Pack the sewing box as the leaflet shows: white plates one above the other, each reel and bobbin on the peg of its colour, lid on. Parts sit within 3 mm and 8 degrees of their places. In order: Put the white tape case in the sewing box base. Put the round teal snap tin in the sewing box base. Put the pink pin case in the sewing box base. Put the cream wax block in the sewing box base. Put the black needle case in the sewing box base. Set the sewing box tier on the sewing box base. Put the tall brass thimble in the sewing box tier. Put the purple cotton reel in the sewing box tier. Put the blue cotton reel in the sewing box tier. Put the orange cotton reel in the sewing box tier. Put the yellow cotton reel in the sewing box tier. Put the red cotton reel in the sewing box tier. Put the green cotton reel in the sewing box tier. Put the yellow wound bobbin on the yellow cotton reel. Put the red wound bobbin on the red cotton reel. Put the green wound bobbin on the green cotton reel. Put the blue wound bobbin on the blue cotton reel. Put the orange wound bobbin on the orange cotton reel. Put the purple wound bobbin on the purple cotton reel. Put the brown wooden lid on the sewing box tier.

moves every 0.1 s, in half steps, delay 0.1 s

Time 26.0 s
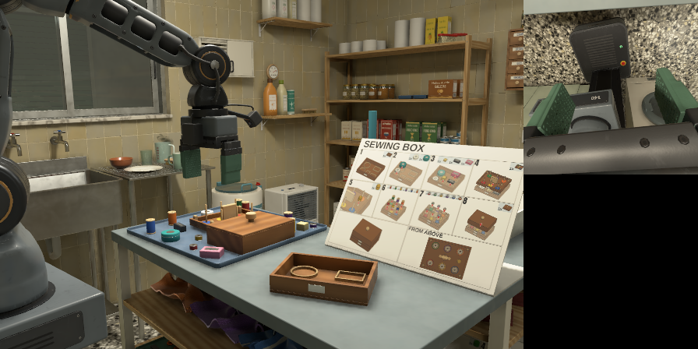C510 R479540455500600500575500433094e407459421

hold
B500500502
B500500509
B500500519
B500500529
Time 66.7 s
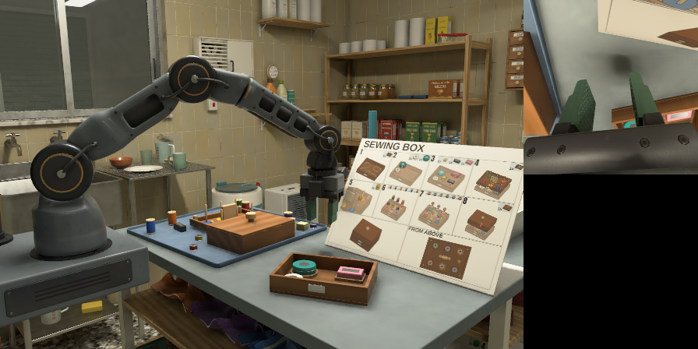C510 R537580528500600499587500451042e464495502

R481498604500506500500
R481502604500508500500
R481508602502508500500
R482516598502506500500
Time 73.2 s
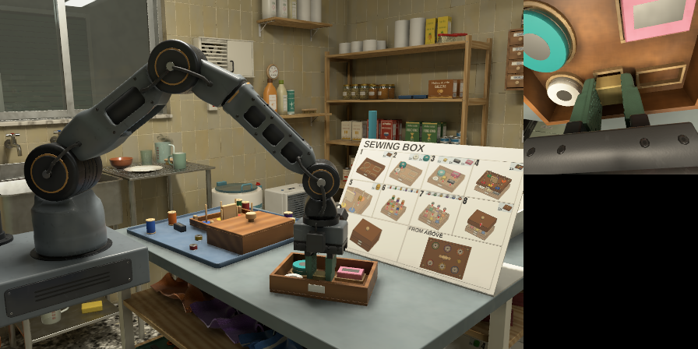C510 R530593463501600500593499464025e464490471

R500510500
R500510500
hold
hold
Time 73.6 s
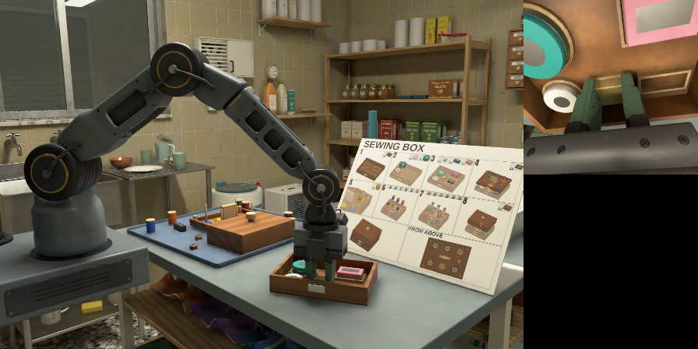C510 R530595463501600500593499464025e465491471

R500502500500500500510
R500502500500500500507
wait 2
R500500500
hold
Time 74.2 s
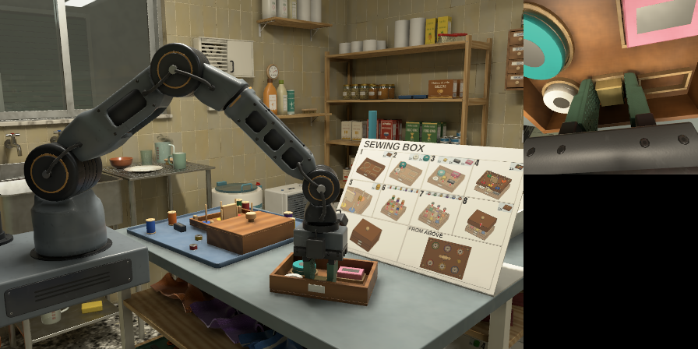C510 R530595463500600500593499464032e465491471

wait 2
R500478500
R497454503
R482438520500492500500
R464436542500484500503
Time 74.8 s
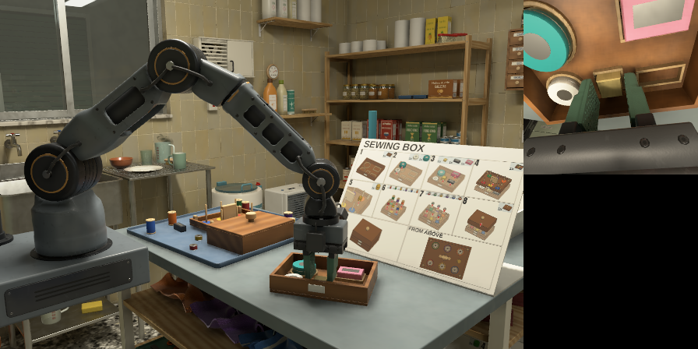C510 R529589464501600500593499464032e461486472

R448452564500480502500
R436472575500478502500
R432486582500478502500
R430494583500478500500
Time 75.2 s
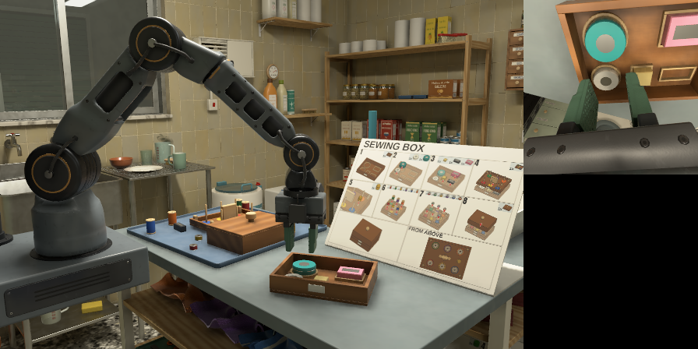C510 R518580478500600500598499479035e450476479

R432498582500478500500
R432500582500478502500
R430500583500478502500
R430502585502478500500
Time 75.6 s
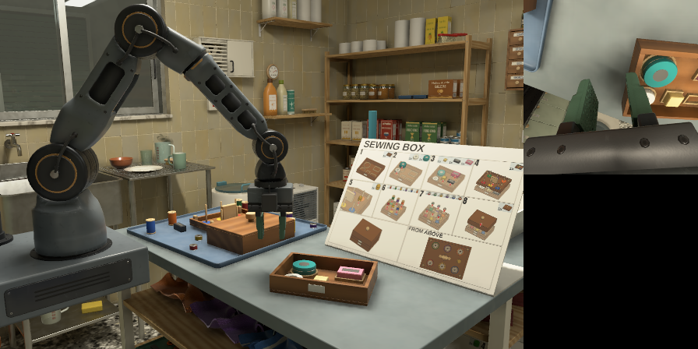C510 R503579496500600499600500495035e442470486

R430500585502478500500
R430500585500478502500
R432500582500478502500
R432502582500478502500
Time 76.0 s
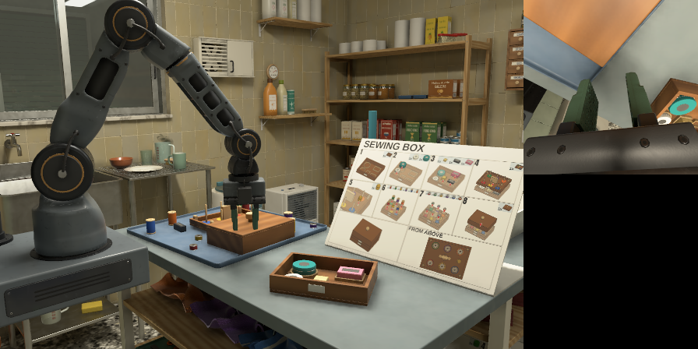C510 R488579514500600499599500511035e434467492

R430500585502478500500
R430500585502478500500
R432500582500478502500
R432500584500478502500
